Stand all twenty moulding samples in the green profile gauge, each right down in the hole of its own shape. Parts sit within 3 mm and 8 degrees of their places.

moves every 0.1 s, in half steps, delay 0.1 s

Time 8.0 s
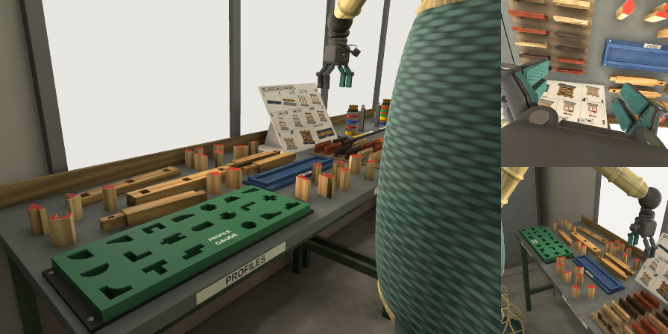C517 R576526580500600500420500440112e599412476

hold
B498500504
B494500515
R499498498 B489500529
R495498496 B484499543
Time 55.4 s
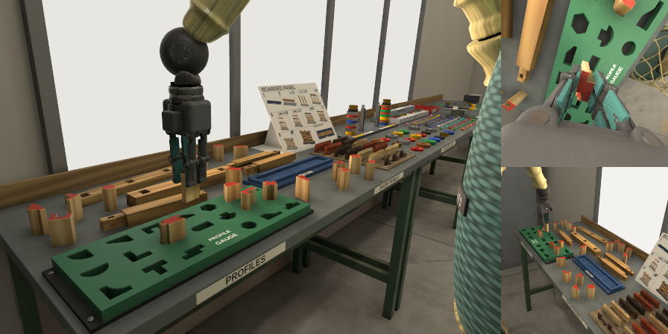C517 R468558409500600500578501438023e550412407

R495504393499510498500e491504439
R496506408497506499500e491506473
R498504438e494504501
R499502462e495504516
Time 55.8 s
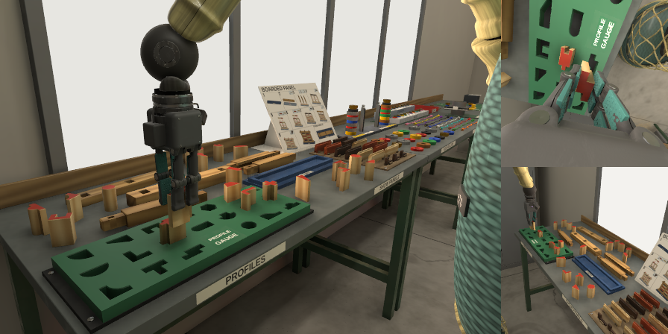C517 R468559387500600501574500432023e548413397

R500500482e497502517
Re498500510
hold
hold
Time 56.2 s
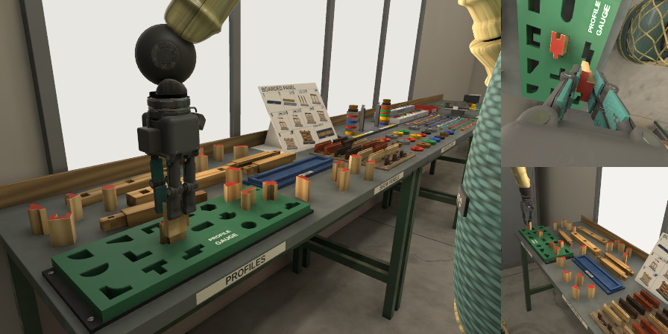C517 R468559383500600500574500432023e548413400

hold
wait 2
R499500503
hold
hold
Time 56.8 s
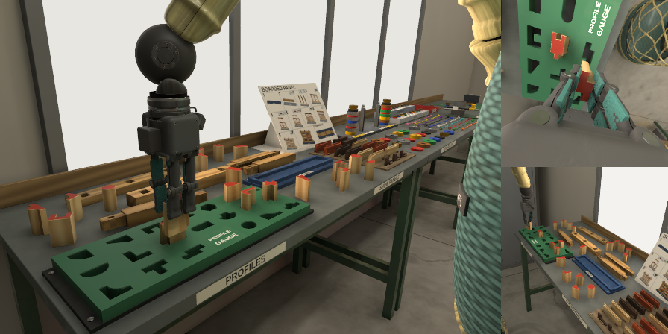C517 R467559384500600500574500432023e548413400

hold
R513504512
R522514525
R523534528
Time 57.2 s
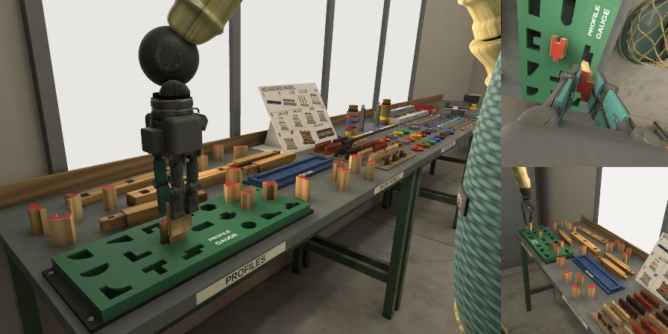C517 R470561386500600500574500432023e548413401

R522552525500498500500
R512554514
R505548504
R500538500
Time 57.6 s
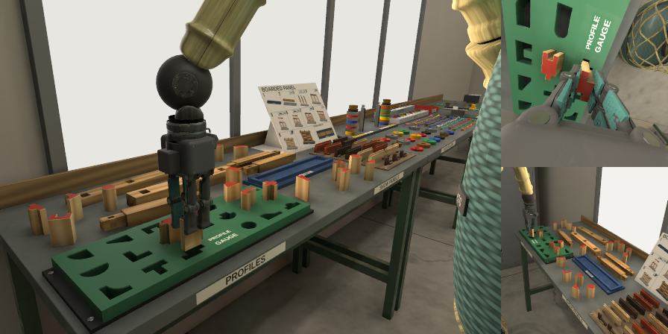C517 R473572390500600499574500433023e543417403

R499530498
R498526501
R500524500
hold
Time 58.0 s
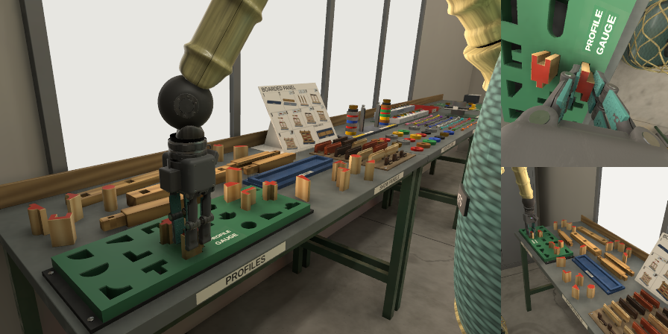C517 R473578389500600499574500433023e538420402

R498504501
hold
hold
R498502501500500500510
R498500501500500500509
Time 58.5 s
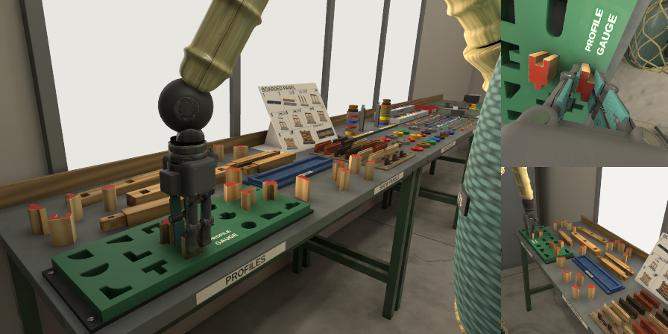C517 R473578390500600499574499433028e538420403

R500496500
R502490499
R502476499
R502462504
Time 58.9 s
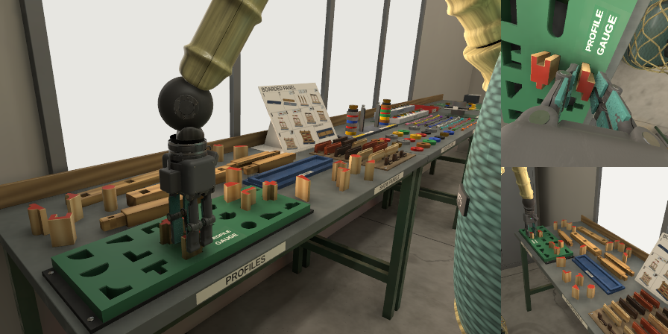C517 R473576390500600499574500433032e540419403

R513448516
R528446533
R551460561
R570480583500500500520
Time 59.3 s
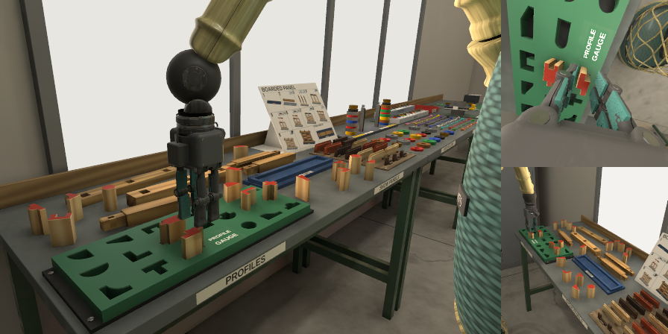C517 R479566398500600500574500433032e551411409

R576492591
R576494591
R576496591
R577496593
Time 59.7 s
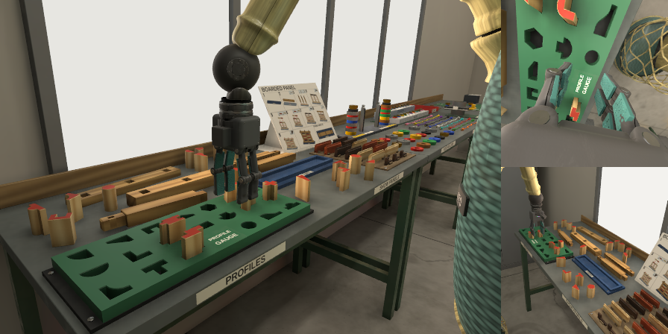C517 R496564418499600499574500433052e563406423

R577496593502502499500
R577496593
R579498592
R579498592e558490542
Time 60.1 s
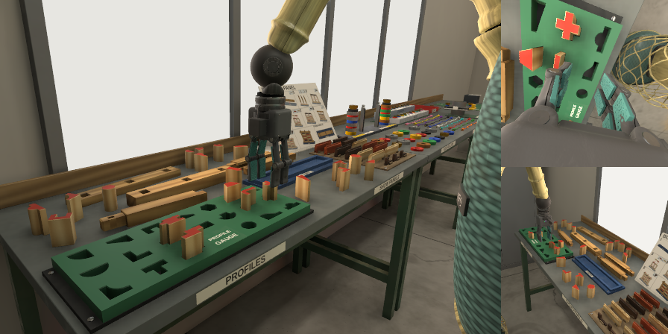C517 R510563436499600499574500432052e573403433

R579500592
R579500590
R579502590
R584504590
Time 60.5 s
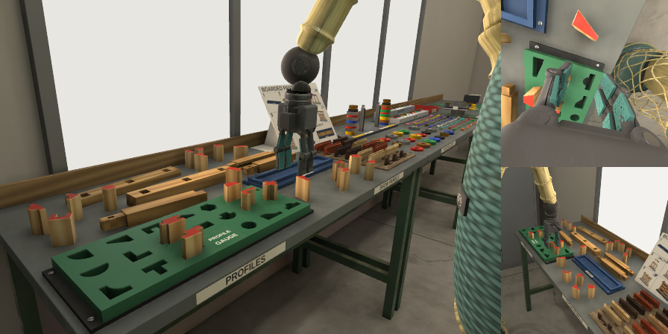C517 R530564459499600499574500433052e591402448

R583506588
R585508587
R587510583
R587512579
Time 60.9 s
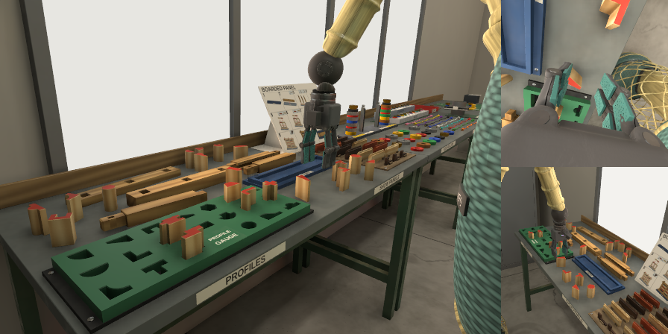C517 R549565478499600499574500433052e607404459

R581514571
R571514560
R550512542
R531506525
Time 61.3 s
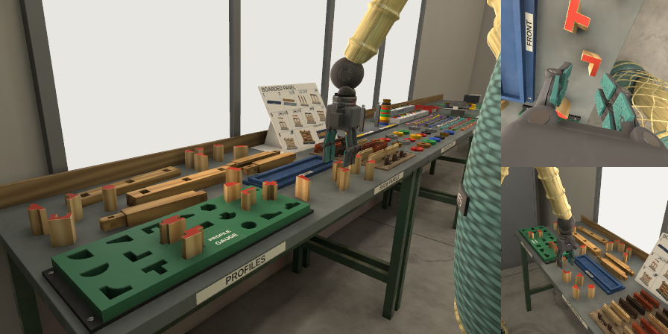C517 R563568490499600499574500432052e617406464

R515502512
hold
hold
hold
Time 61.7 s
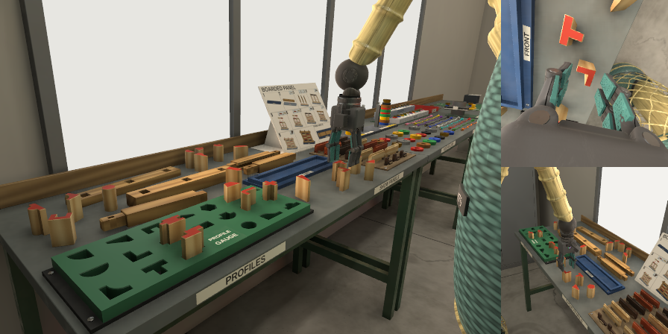C517 R566569492500600500574500433052e619406465

hold
R500512500
R500526500
R498538501
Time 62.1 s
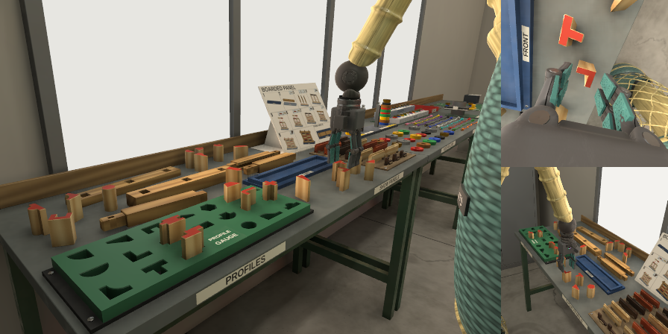C517 R566572492500600500574500433052e616407467

R500544500500498500500
R500536500
R500524500
hold
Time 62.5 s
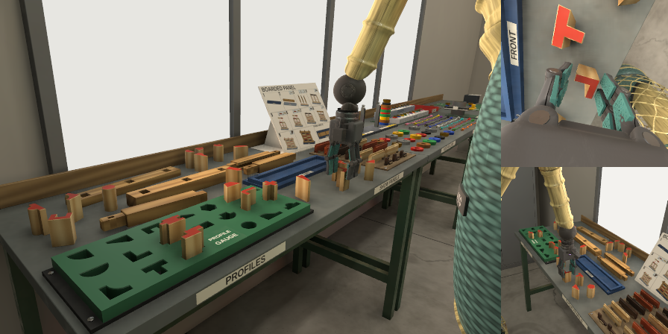C517 R566580493500600500574500433052e607411471

hold
hold
hold
R499500498500500500477
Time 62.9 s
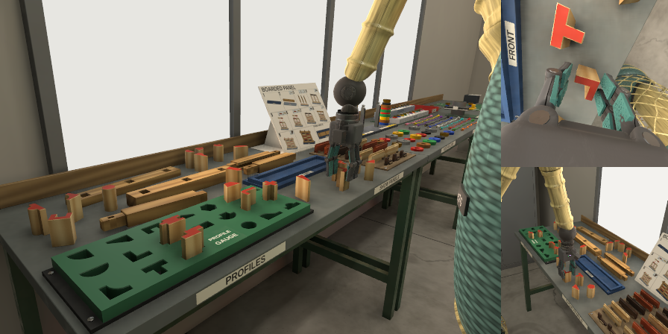C517 R566580492500600500574500433052e607411471

hold
hold
hold
R500496500
